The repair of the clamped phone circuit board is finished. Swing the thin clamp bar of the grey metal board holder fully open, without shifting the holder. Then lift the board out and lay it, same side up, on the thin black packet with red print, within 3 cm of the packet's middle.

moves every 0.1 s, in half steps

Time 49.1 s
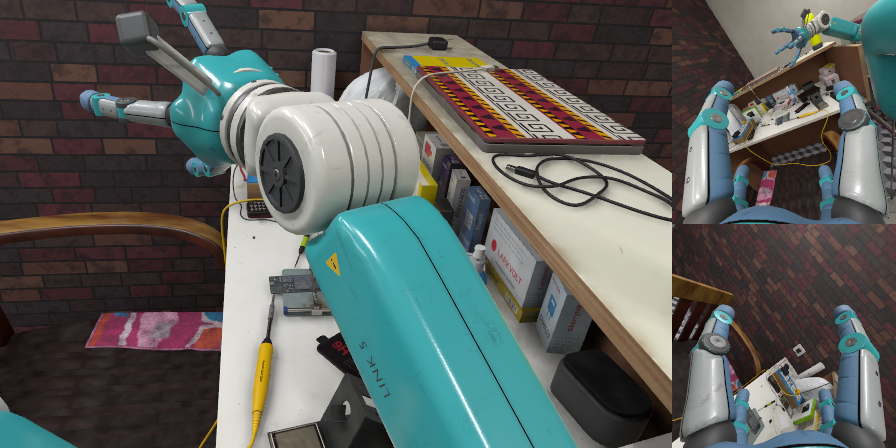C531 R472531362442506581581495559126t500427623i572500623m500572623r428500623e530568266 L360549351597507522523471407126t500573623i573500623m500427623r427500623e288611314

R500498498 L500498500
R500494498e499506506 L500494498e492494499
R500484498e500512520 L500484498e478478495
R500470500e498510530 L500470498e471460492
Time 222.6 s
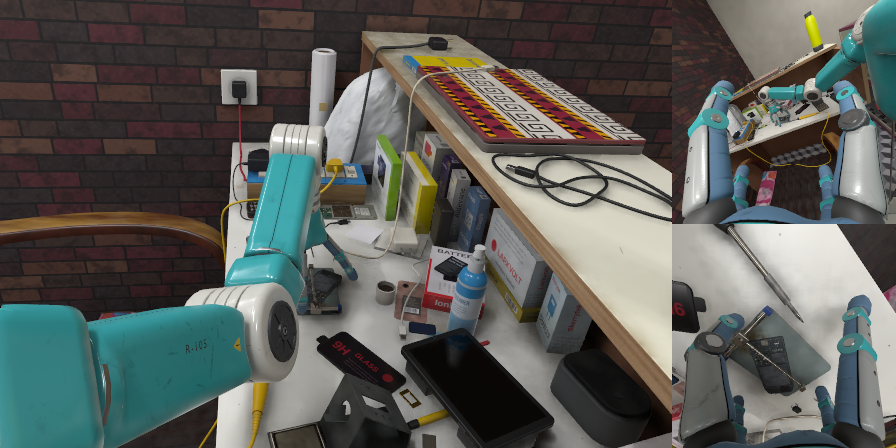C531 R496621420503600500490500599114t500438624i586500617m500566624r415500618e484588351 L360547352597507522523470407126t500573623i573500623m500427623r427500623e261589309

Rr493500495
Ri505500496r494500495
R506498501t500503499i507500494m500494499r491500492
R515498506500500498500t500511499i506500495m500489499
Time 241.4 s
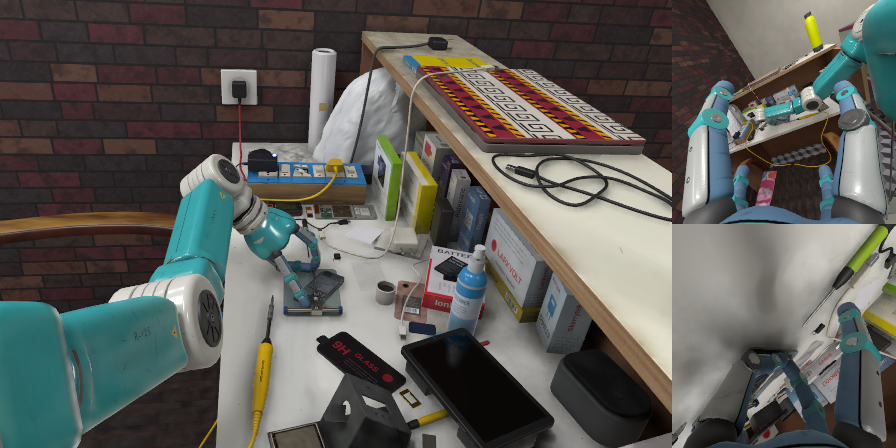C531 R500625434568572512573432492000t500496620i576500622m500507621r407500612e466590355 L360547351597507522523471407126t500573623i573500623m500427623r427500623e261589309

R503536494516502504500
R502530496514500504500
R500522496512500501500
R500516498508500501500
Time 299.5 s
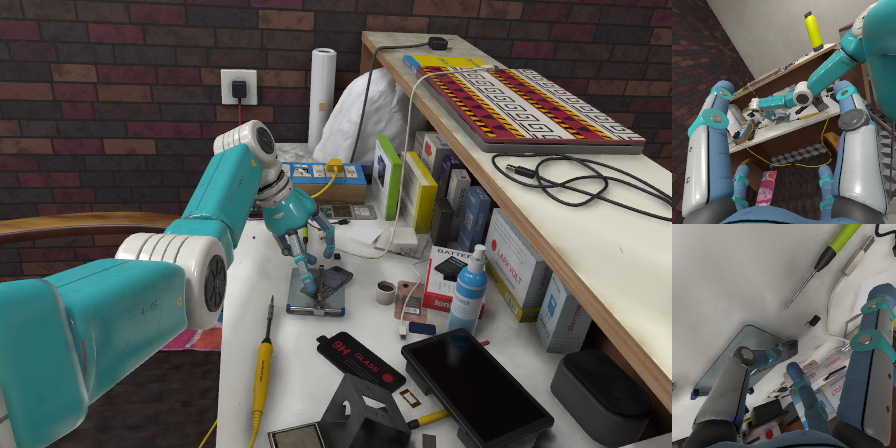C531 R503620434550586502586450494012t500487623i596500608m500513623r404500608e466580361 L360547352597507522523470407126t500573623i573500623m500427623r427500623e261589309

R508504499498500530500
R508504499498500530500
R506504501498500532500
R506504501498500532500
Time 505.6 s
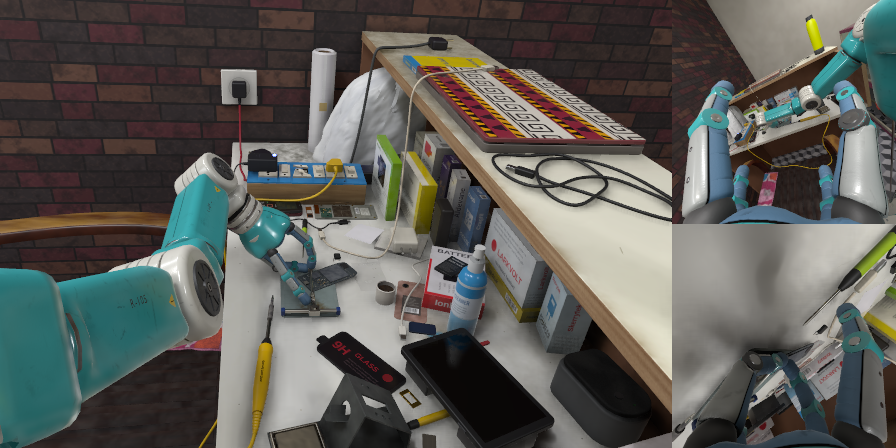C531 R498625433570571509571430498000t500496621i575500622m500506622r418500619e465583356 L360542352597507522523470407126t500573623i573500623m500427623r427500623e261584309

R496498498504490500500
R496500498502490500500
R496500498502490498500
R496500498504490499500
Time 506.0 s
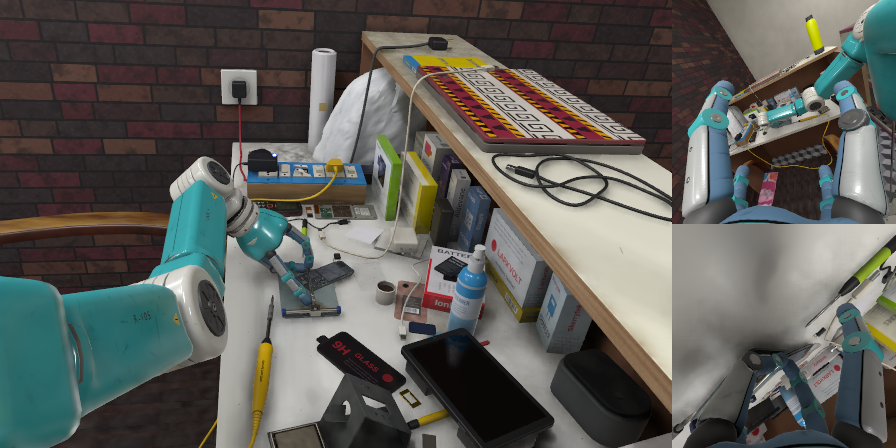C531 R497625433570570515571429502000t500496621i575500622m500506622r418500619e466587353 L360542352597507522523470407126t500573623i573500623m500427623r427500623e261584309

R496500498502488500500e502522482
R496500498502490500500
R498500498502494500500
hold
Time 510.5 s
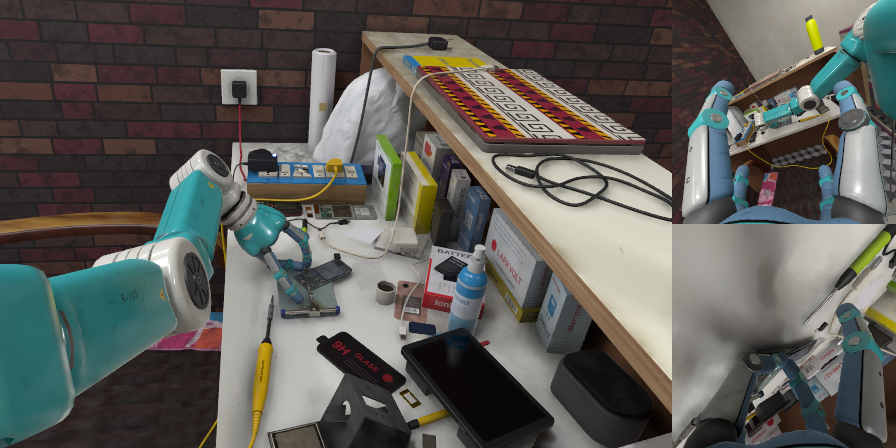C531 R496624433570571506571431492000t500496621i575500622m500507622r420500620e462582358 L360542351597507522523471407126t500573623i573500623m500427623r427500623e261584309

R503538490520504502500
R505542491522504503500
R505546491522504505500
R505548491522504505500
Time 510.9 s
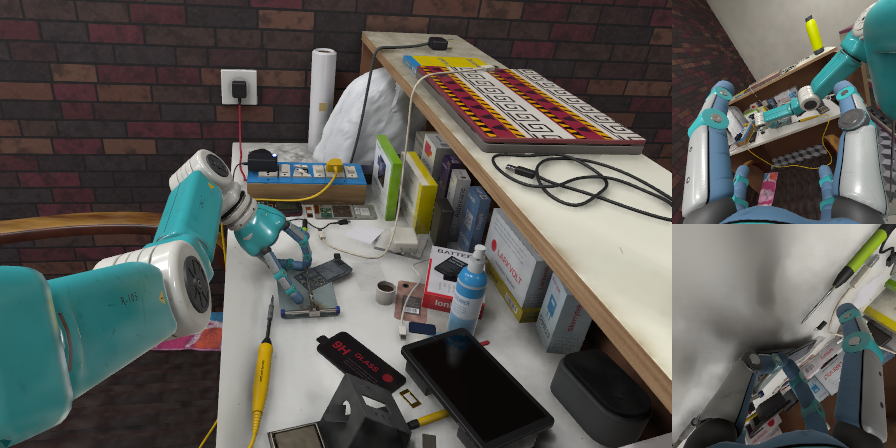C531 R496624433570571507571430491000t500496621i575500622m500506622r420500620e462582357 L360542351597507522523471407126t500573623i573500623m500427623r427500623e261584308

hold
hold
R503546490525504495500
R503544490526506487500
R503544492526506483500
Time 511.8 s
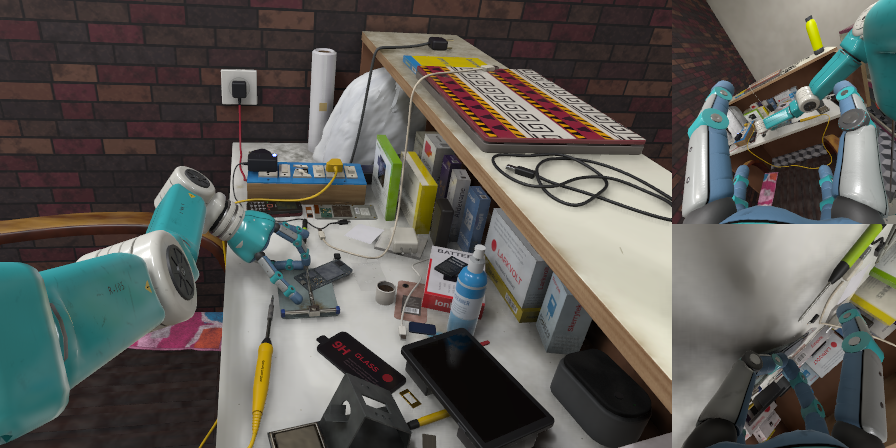C531 R496623433583556507556418487000t500496620i575500622m500507622r420500620e458581359 L360542351597507522523471407126t500573623i573500623m500427623r427500623e261584309

R502538496530506486500
R504536497531504490500
R504536497531504494500
R504536499531504496500
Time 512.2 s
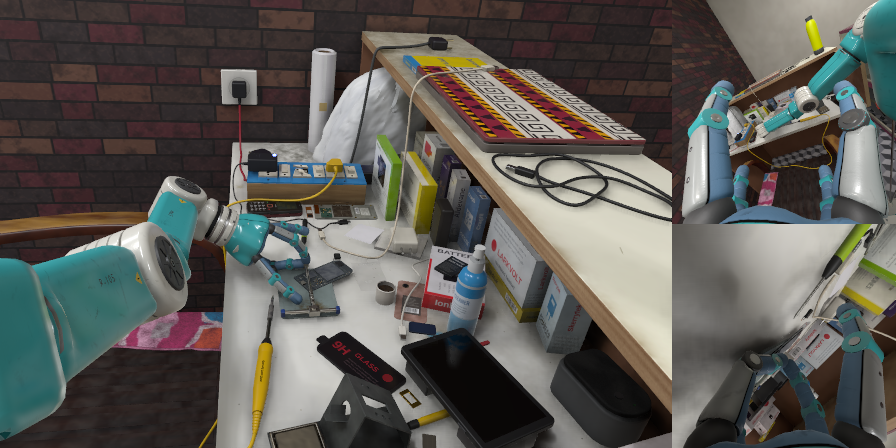C531 R496623433588548507548414483000t500497620i575500622m500507622r420500619e456579360 L360542351597507522523471407126t500573623i573500623m500427623r427500623e261584309

R504538499531504496500
R504538500533504496500
R504538500532504498500
R504538500534504498500
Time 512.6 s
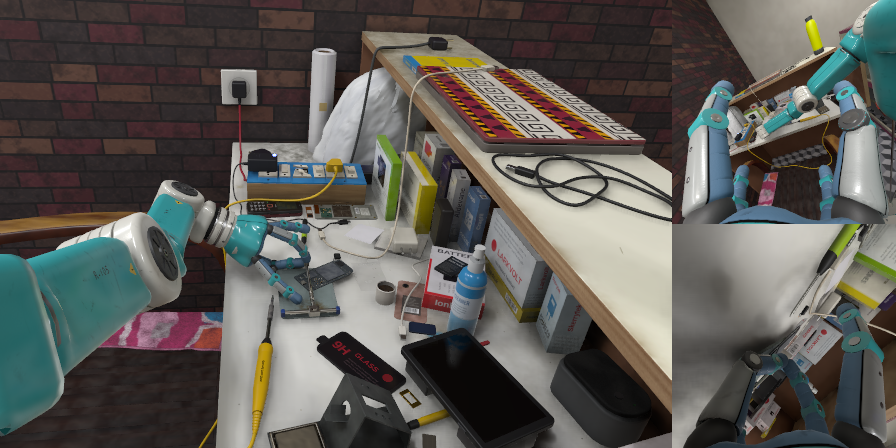C531 R496622433589544507545413480000t500497620i575500622m500507622r419500619e454578360 L360542351597507522523471407126t500573623i573500623m500427623r427500623e261584309

R504536500536504500500
R504538502536502500500
R504538502536504500500
R504538502536504500500
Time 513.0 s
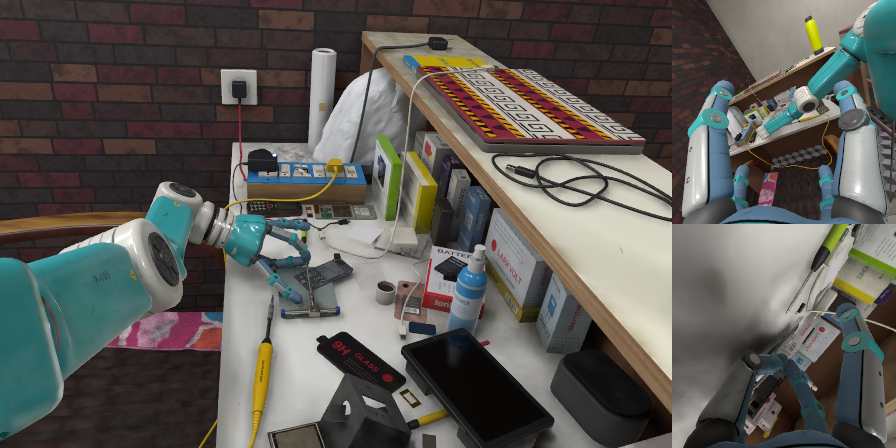C531 R496621432590542508543413477000t500497620i575500622m500507623r419500619e454579360 L360542351597507522523471407126t500573623i573500623m500427623r427500623e261584309

R501538504538502503500
hold
hold
R503542504
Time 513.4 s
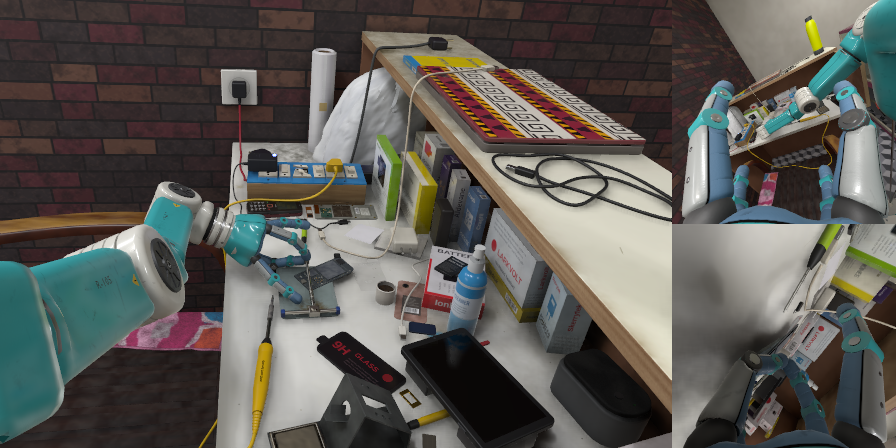C531 R496621432591542509542413475000t500497620i575500622m500507623r419500619e455580359 L360542351597507522523471407126t500573623i573500623m500427623r427500623e261584309

hold
hold
R503538504538504503500
R503536504542502503500
R501534504544502503500
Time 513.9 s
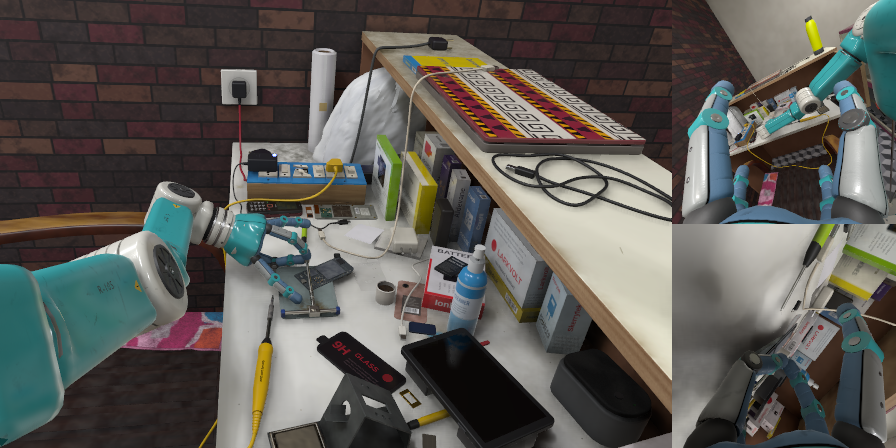C531 R496620432591541510542414472000t500496620i575500622m500507622r419500619e456581358 L360541350597507522523471407126t500573623i573500623m500427623r427500623e261584309

R504534502544502505500
R504532502542502505500
R504532500540502505500
R504532500538502505500
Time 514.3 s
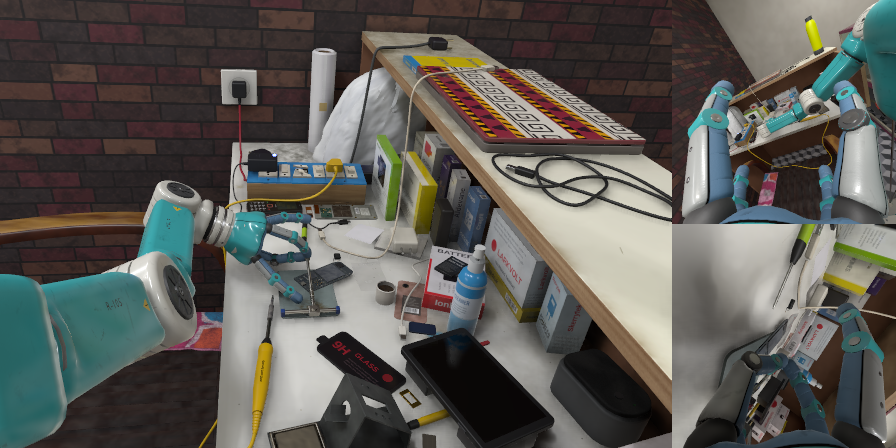C531 R497619432590541513543416466000t500497620i575500622m500507623r420500620e459586355 L360541350597507522523471407126t500573623i573500623m500427623r427500623e261584309

R504532500535500506500
R504532500535500506500
R504532499535500506500
R504532499533500508500
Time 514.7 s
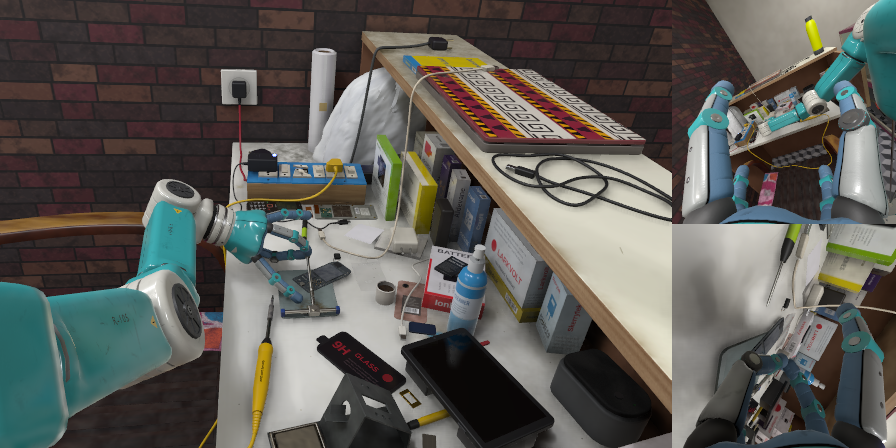C531 R497618432589542516545420461000t500497620i575500622m500507622r419500619e461589353 L360541351597507522523471407126t500573623i573500623m500427623r427500623e261584309

R504532499533500508500
R504532499533500506500
R504530499532500506500
R504530499531500508500
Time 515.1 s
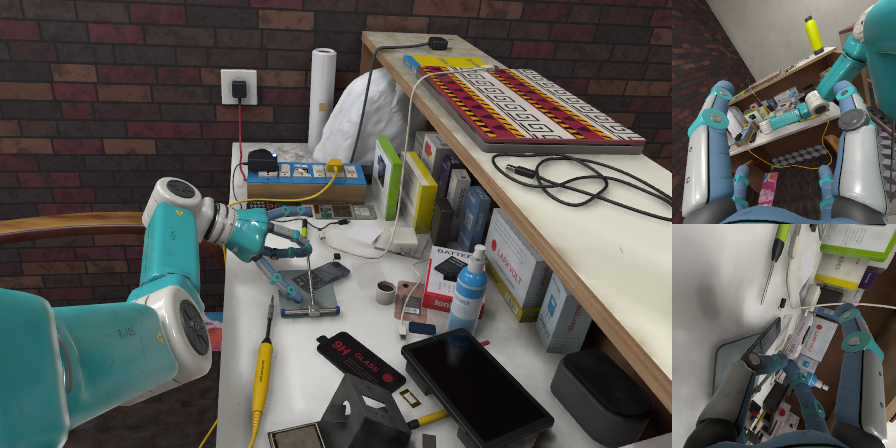C531 R497616431588543520547423457000t500497620i575500622m500507622r419500619e463592350 L360542351597507522523471407126t500573623i573500623m500427623r427500623e261584309

R504530499531500508500
R504530499530500506500
R504530499528500505500
R504528499
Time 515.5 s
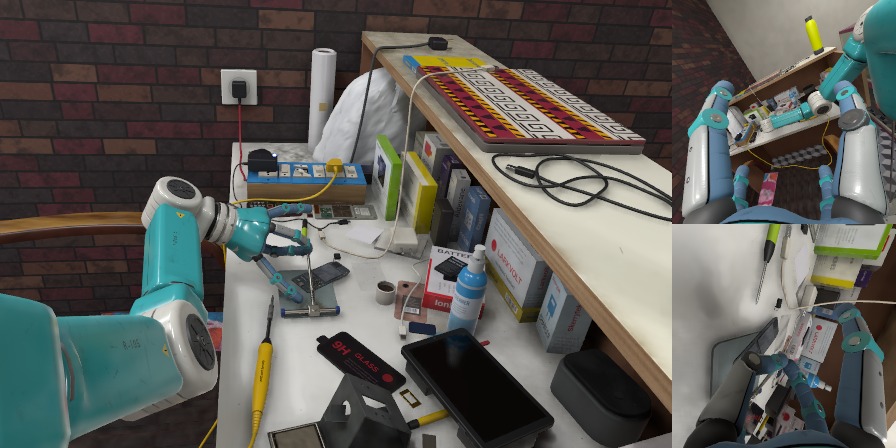C531 R497615431587544523549427454000t500496620i575500622m500507622r418500619e465594348 L360542351597507522523471407126t500573623i573500623m500427623r427500623e261584309

R504528499526502505500
R504526499
R504526497524500505500
hold
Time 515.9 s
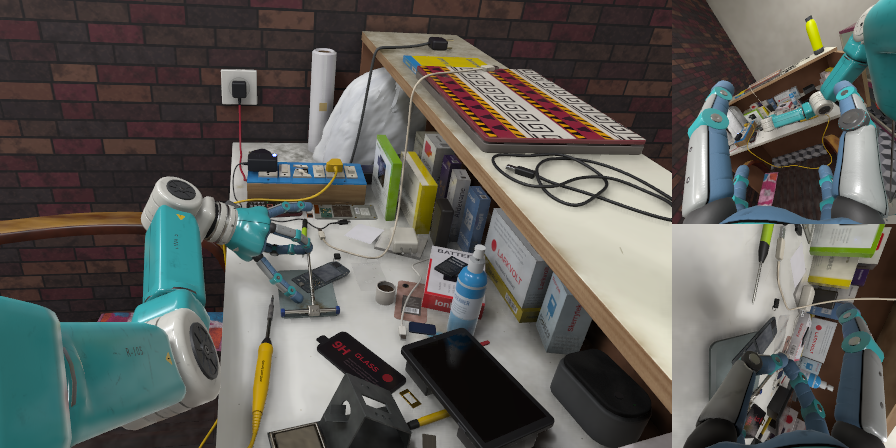C531 R497615430586544526550429451000t500496620i575500622m500507622r418500618e466596347 L360542351597507522523471407126t500573623i573500623m500427623r427500623e261584309

hold
hold
R504526499
R504522499520502502500
R502518496
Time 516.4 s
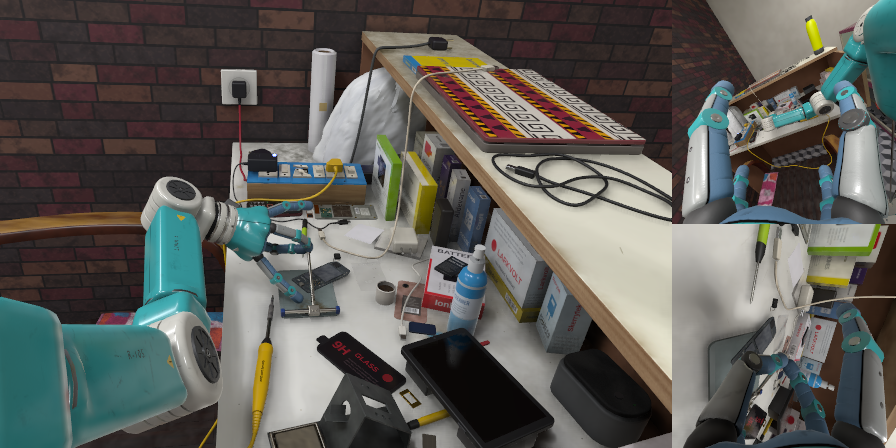C531 R497614430586543526550430449000t500496620i575500622m500507622r418500619e466596346 L360542351597507522523471407126t500573623i573500623m500427623r427500623e261584309

R502516496520502502500
R502514496520502502500
R502512496520502502500
R502510496518502500500
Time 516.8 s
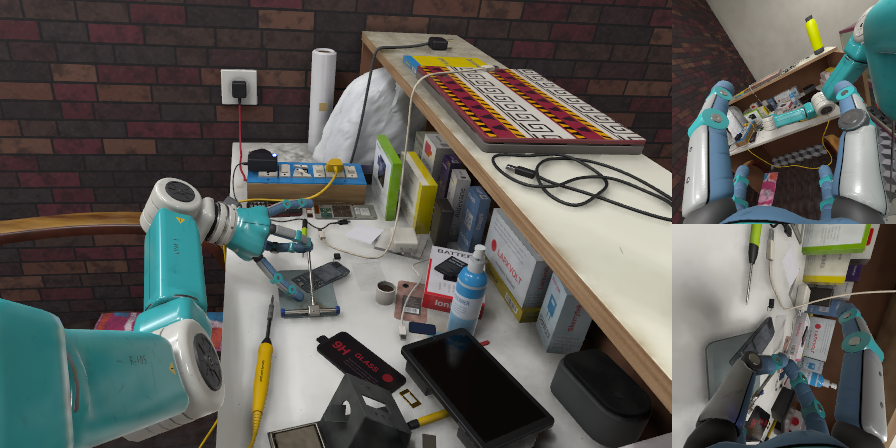C531 R497614430586542528551433445000t500496620i575500622m500507622r421500620e467597345 L360542351597507522523471407126t500573623i573500623m500427623r427500623e261584309

R503506494518502500500
R503504494518502500500
R503502494518502500500
R501502494516502500500
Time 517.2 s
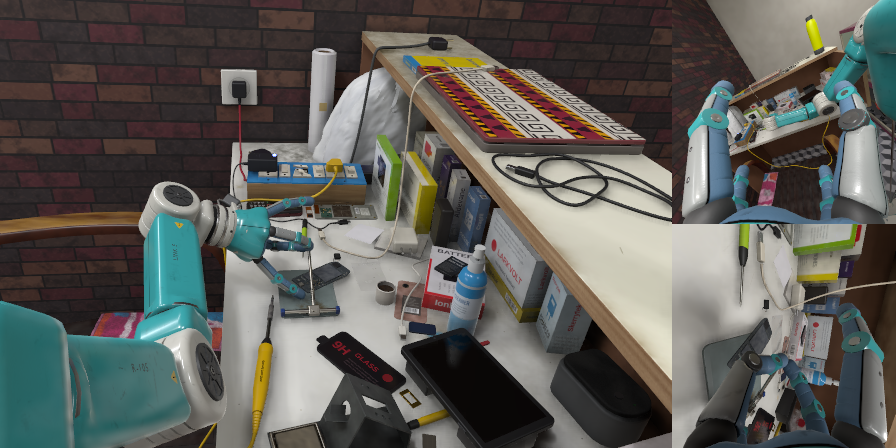C531 R497613429587539531550438439000t500496620i575500622m500507622r425500622e467599343 L360542351597507522523471407126t500573623i573500623m500427623r427500623e261584309

R501500494516502500500
R501500494514502500500
R501500494514500500500
R501500494514500500500
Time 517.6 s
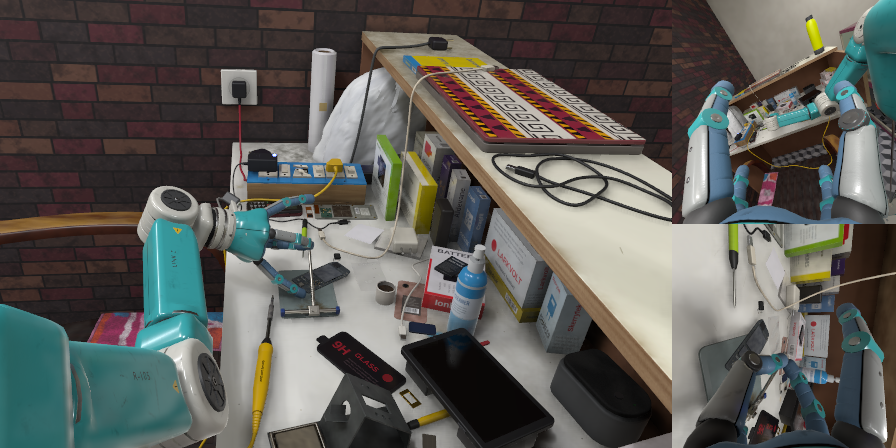C531 R498612429587537534549443435000t500496620i575500622m500507622r426500623e468601341 L360542351597507522523471407126t500573623i573500623m500427623r427500623e261584309

R501500494514502502500
R501500494514502502500
R500500496512502499500
hold
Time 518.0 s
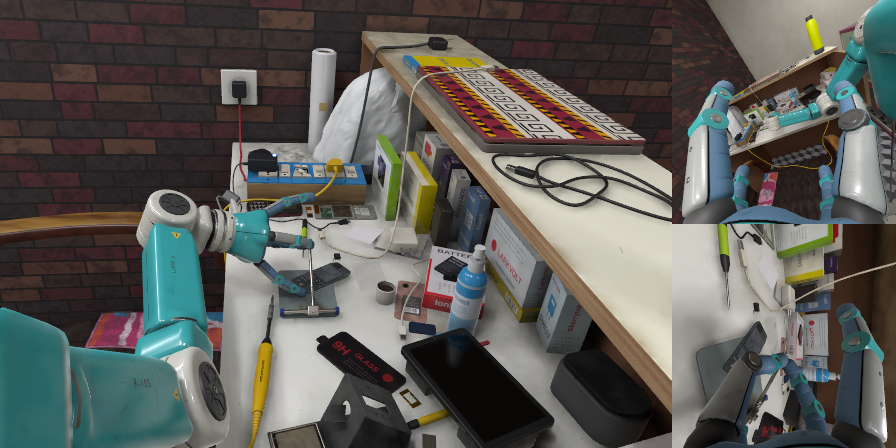C531 R498611428587534535549447430000t500496620i575500622m500507622r426500623e469602340 L360542351597507522523471407126t500573623i573500623m500427623r427500623e261584309

R500502498
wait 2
R500504498504500500500
R502506498504498499500t500522482m500466467r498500499
R502508496504496499500
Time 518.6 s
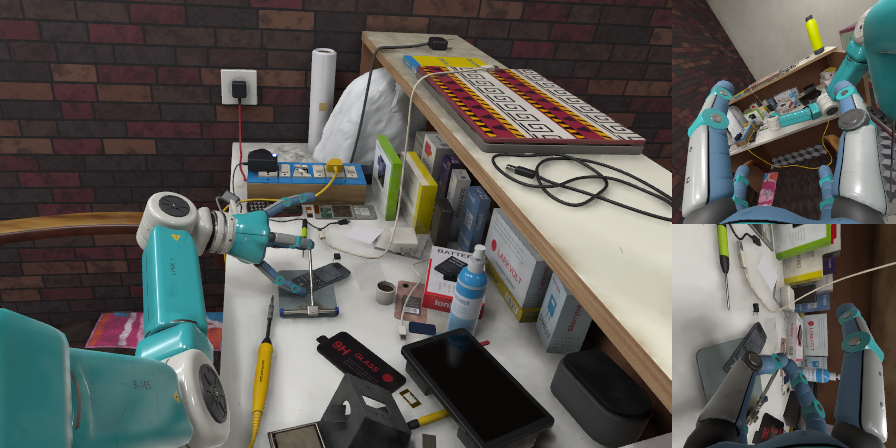C531 R498611428587533536549448430000t500496620i575500622m500507622r428500623e469602339 L360542351597507522523471407126t500573623i573500623m500427623r427500623e261584309

R504508497504496497500
R504508497502494496500
R502508498500494496500
R502508498499492496500
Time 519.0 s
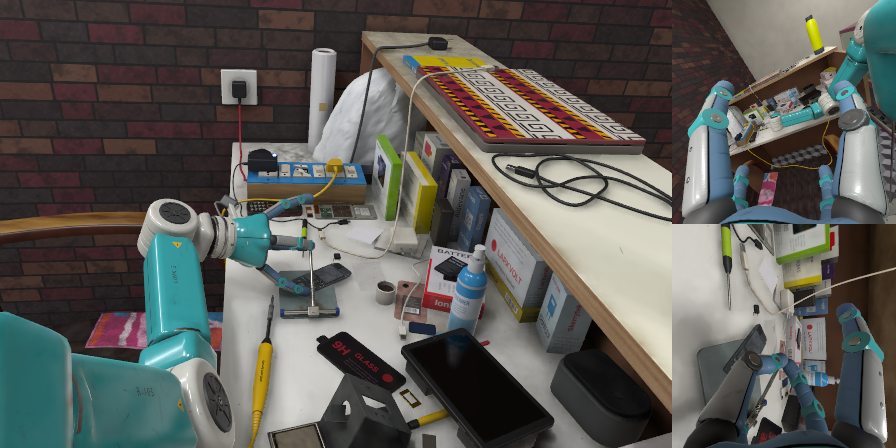C531 R498612428586531540551446433000t500496621i575500622m500507622r430500624e470603337 L360542351597507522523471407126t500573623i573500623m500427623r427500623e261584309

R502510498499492494500
R502508498501492494500
R500508498500492496500
R500508498499492496500
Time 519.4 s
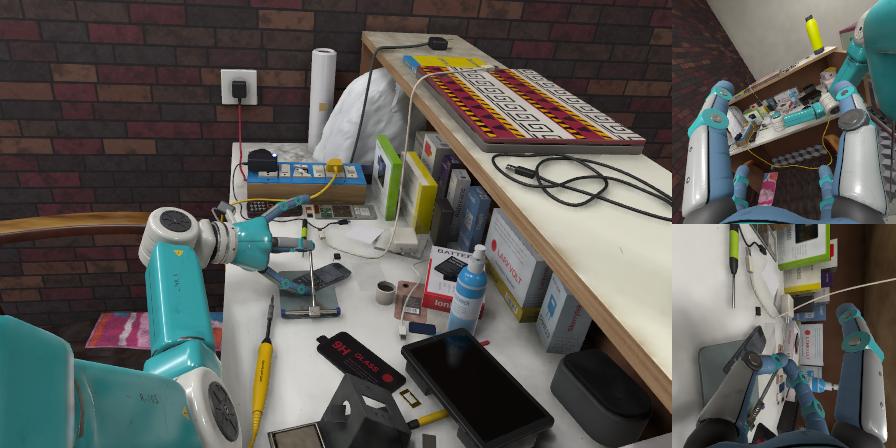C531 R498612428585529545553443437000t500496621i575500622m500507622r432500625e472604335 L360542351597507522523471407126t500573623i573500623m500427623r427500623e261584309

R500508498499492494500
R502508498501492494500
R502506498500492496500
R502506498500492496500
